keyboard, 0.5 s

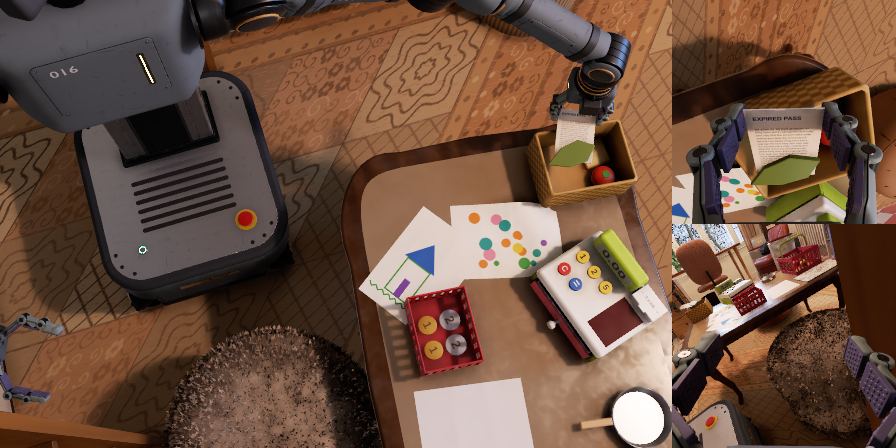R -464 1362 160, 97 7 -22, -23 40 -89, 106. L 459 1414 635, 8 100 0, 99 -8 -15, 69. Camera 1523, 0 96 28, 100 0 0

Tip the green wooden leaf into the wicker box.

L> a2 f5 w6 i8 q10 l4 x7
